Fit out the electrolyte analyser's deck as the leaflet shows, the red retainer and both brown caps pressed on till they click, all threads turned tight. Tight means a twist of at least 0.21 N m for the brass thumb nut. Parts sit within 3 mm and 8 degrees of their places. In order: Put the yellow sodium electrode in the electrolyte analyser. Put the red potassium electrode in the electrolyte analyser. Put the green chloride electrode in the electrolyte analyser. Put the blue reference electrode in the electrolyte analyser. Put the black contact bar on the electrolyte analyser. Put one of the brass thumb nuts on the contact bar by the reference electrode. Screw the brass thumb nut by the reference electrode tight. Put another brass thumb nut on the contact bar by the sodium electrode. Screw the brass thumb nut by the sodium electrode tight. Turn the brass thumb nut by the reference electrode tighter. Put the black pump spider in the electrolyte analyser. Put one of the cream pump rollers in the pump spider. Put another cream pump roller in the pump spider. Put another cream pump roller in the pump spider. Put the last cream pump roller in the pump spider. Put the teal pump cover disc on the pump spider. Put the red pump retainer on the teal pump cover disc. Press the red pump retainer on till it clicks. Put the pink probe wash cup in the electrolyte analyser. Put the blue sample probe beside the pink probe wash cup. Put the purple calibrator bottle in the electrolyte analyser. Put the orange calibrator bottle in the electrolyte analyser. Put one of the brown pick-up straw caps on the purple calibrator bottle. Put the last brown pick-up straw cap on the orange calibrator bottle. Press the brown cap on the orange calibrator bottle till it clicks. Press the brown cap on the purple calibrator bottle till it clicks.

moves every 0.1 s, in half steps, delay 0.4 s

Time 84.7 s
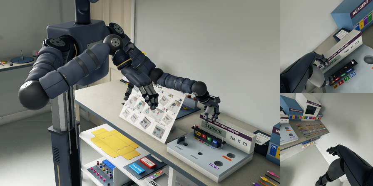C523 R505606491500600500590500455096t515488623i521606624m504606625r487607622l472604602e421591463 L599675591499600502421500439038t515480624i524427625m506427625r490459564l478461557e527633637

Lt500503501i499495501m500503499
Lt500512502i497485502m499516489
Lt500523501i494475501m499527471
Lt500527498i493474497m500523461
Lt500520497i494483496m501513466
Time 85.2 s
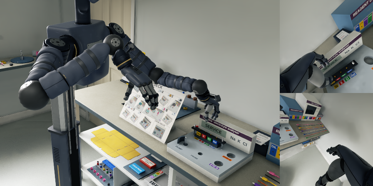C523 R505606491500600500590500455096t515488623i521606624m504606625r487607622l472604602e421591463 L599673591499600502421500439038t515480624i524427625m506427625r490460566l479461559e528633637

Li498493497m501503479
Li498495498
Lm500500495
Lt500494501i499502500
